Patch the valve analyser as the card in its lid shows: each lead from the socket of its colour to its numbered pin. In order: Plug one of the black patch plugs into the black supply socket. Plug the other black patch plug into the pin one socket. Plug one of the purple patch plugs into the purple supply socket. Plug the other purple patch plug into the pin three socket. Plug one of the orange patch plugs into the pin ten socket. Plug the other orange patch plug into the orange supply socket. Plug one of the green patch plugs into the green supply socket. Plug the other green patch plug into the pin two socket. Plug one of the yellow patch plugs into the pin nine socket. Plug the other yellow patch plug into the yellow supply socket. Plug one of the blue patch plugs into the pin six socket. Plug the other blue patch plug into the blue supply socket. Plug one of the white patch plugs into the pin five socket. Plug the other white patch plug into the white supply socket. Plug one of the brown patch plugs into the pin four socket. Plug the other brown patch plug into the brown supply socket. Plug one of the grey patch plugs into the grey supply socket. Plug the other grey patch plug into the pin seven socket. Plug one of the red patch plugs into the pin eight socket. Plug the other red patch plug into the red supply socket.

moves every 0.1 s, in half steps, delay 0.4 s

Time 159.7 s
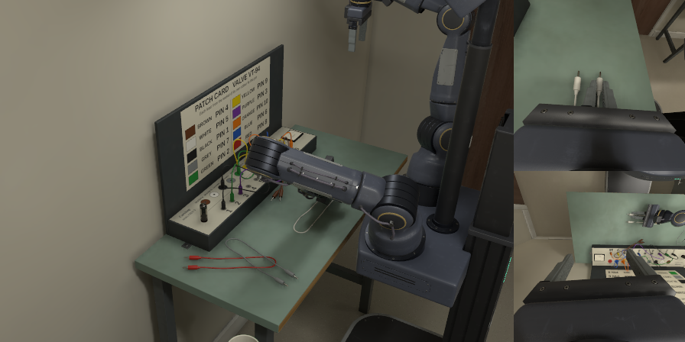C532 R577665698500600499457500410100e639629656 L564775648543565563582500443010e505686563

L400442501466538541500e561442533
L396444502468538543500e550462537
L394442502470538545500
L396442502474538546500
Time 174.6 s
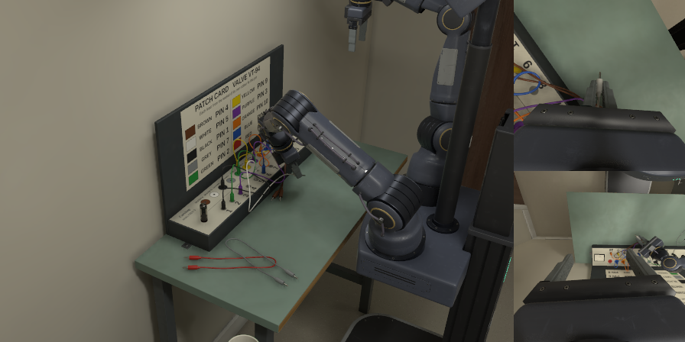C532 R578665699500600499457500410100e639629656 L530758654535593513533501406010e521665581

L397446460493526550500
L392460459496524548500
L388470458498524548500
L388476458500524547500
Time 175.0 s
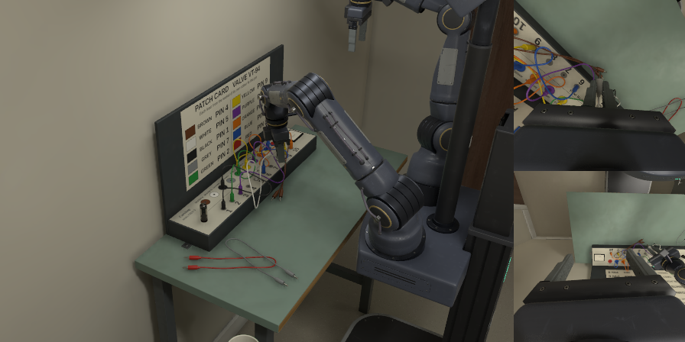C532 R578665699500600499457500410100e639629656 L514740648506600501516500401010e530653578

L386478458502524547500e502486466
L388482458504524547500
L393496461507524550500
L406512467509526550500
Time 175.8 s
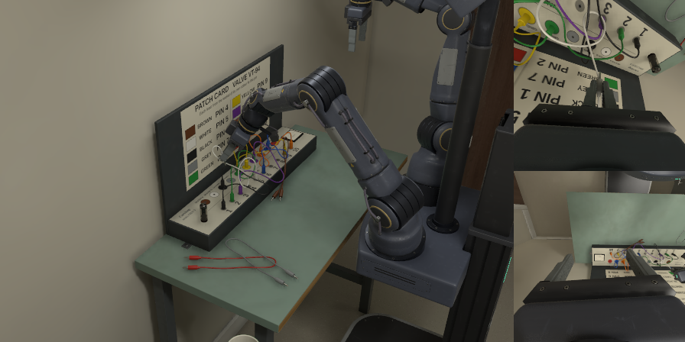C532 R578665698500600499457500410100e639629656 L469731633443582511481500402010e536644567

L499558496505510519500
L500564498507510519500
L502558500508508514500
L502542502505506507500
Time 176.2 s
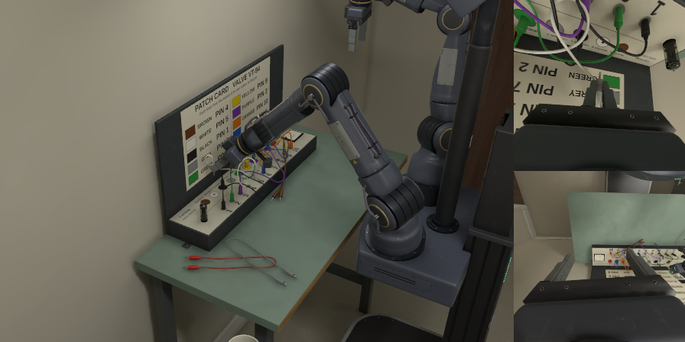C532 R578665698500600499457500410100e639629656 L464739631429567522470500405010e538644572

L502522500
L500508500
L500500498
hold
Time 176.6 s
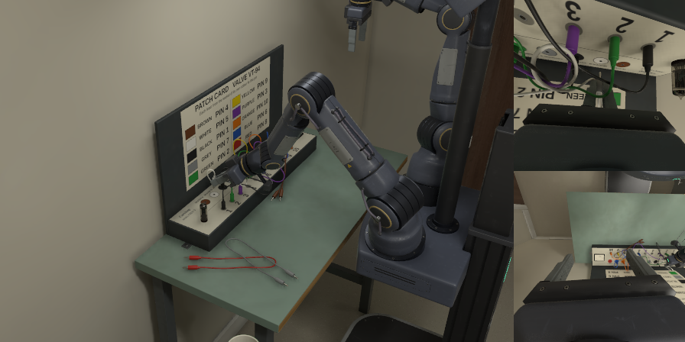C532 R577665698500600499457500410100e639629656 L464751631424558529464500407010e531651576

hold
L501502496498500498500
L498504498495500491500
L498508498495500485500
L498510498493500481500
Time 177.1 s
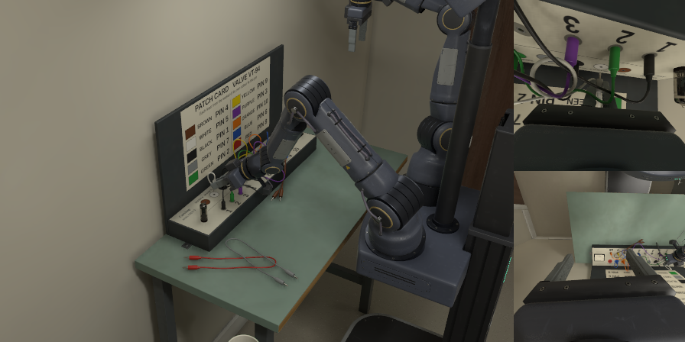C532 R578665698500600499457500410100e639629656 L464753631424558530464500407010e529653576

L500514498
L502514500497500493500
L502512498
L500506498500500500500
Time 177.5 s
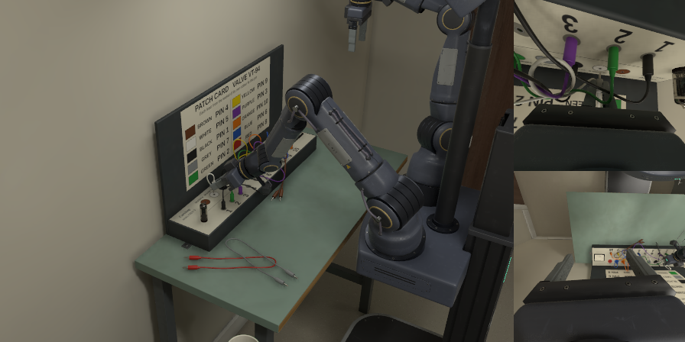C532 R578665698500600499457500410100e639629656 L463755631428563528464500407010e530653577

hold
hold
L500510498
L500518498
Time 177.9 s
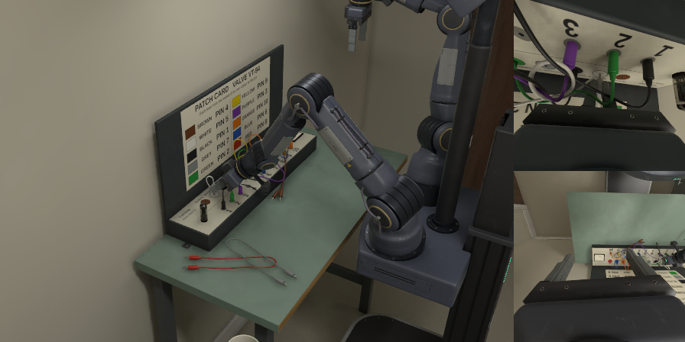C532 R578665698500600499457500410100e639629656 L463757631432568527464500407010e531653579

L501524496
L503526496
L501530496e486520510
L501532496
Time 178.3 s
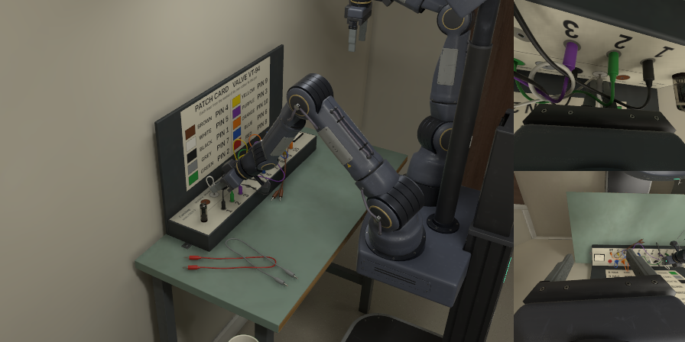C532 R578665698500600499457500410100e639629656 L463757631432568527464500407010e530653579

L503528496
L503526496
L501514496
L501502496
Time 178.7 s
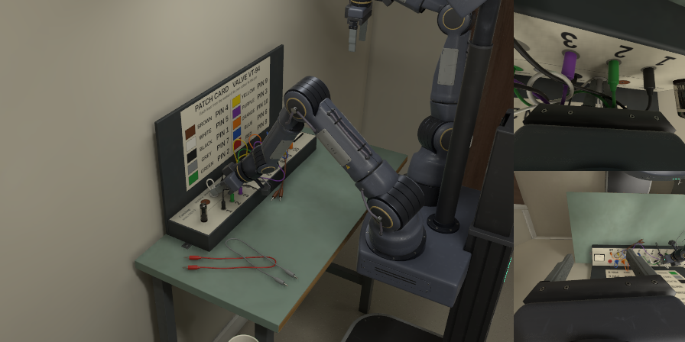C532 R578665698500600499457500410100e639629656 L463760631431567527464500407010e528655579

L501500496
L501498496
hold
hold
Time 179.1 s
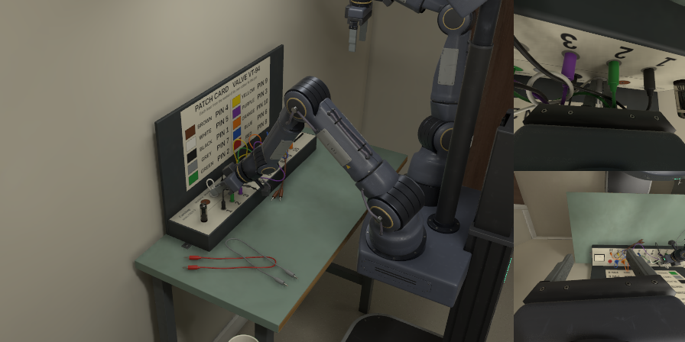C532 R578665698500600499457500410100e639629656 L463760631431567527464500407010e528655580

L501498496500500500514
hold
hold
hold
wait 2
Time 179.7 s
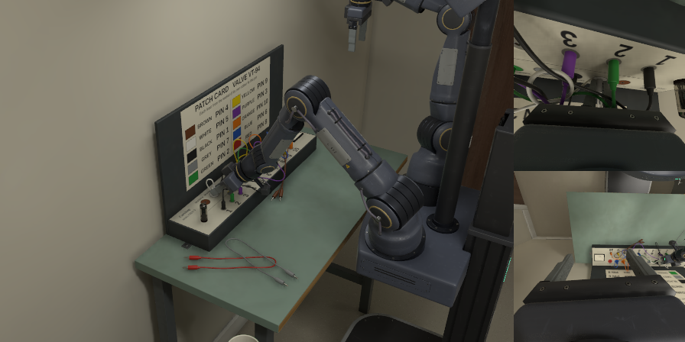C532 R578665699500600499457500410100e639629656 L463760631432568527463500407010e529655579

L502498498
L511488494
L524474490
L542456483500502500500
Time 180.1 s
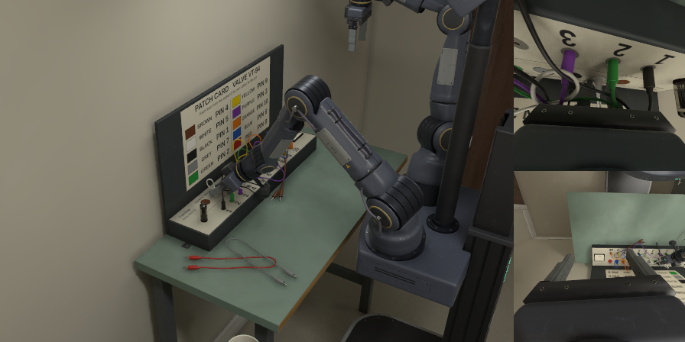C532 R578665698500600499457500410100e639629656 L463760631432568527464500407024e529655579

L550442480500504498500e548448470
L550428478497512493500
L544424481495518491500
L529436487494518489500
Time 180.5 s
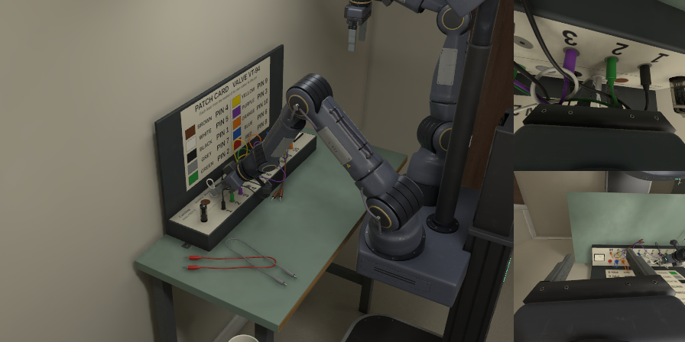C532 R577665699500600499457500410100e639629656 L465758630432568526464500407024e531652578

L516454493495516491500e536472478
L504464501495516493500
L503468496495516493500
L507468497495518491500
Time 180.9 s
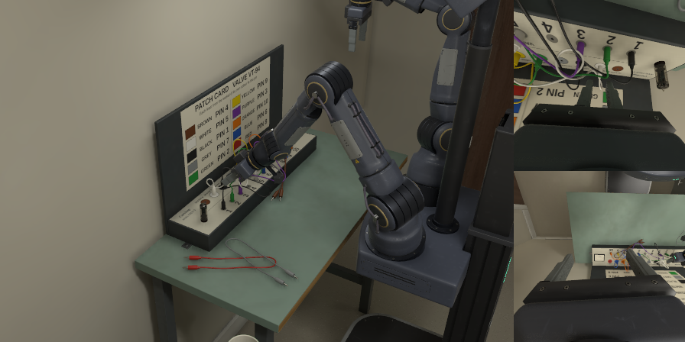C532 R578665698500600499457500410100e639629656 L475744626436571530457500410024e542641570

L507466493495516491500
L518468499492522490489
L544478514484538485500
L572490529479550480500
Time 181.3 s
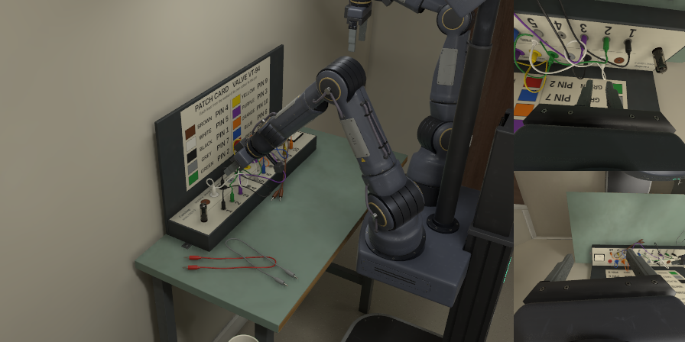C532 R578665699500600499457500410100e639629656 L477736625445576534447500415024e546637563

L594500541477556478500
L604510547475556479500
L600520546473554483500
L588538540470554487500
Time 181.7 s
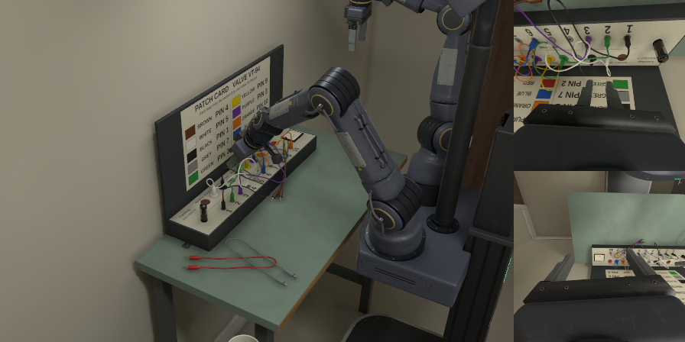C532 R578665698500600499457500410100e639629656 L481730626457582537434499425024e540638549

L572564531469554491500
L557586522469554493500
L548598518470554495500
L540600517472550497500
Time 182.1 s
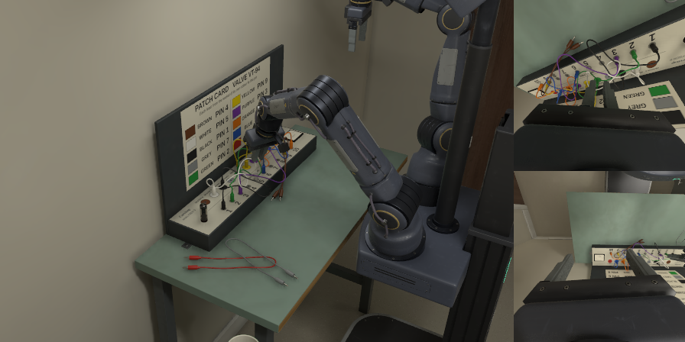C532 R578665698500600499457500410100e639629656 L500732635483593533410500456013e534642549

L530596511475542502500
L517578505483530503500
L508556499489518502500
L502536498494510501500
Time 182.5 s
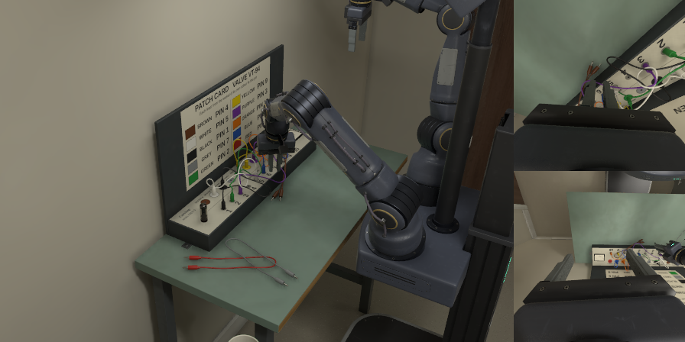C532 R578665698500600500457500410100e639629656 L512748641499599516400500493013e525652564

L500516498
hold
hold
L502510498
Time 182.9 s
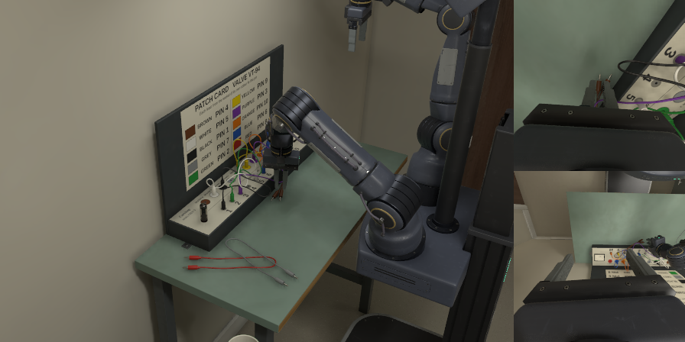C532 R578665699500600499457500410100e639629656 L517765642500600502401500516013e522662577

L502522500500498500500
L502536500500496500500
L500540500500496502500
L502538498
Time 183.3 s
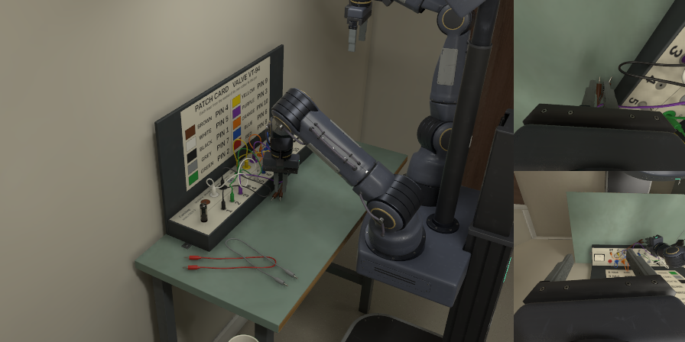C532 R578665698500600499457500410100e639629656 L517767642500600500402500518013e521663578

L502526498
L502514498
hold
hold
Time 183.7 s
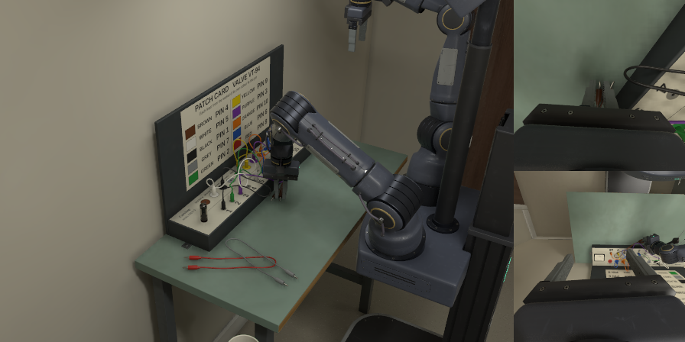C532 R578665698500600499457500410100e639629656 L517775643500600500401500516013e521666581

L500498498500500500487
hold
hold
hold
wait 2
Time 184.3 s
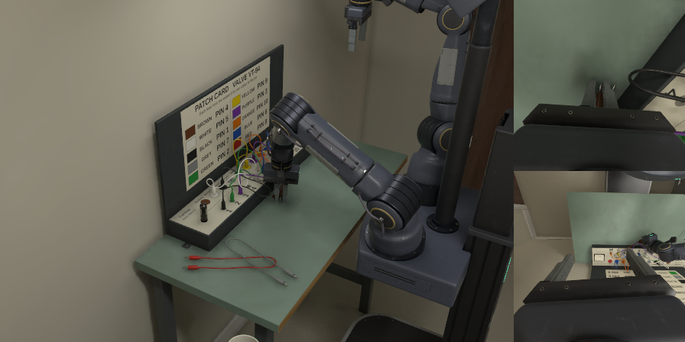C532 R578665698500600499457500410100e639629656 L517777643500600500401500516013e520668583

L501498496
L506494489500496500500
L512490476500492500500e499486482
L523488461502486500500
L529490450500484500500
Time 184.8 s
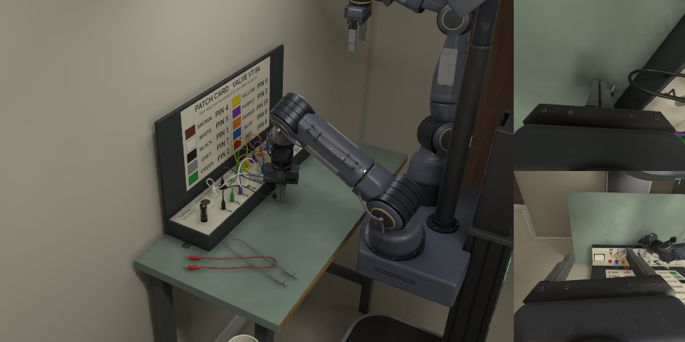C532 R578665698500600499457500410100e639629656 L517777643500600500401500516003e520668583

L533494441500480500500
L535496437500478500500
L538498432500478498500
L541498430498478498500
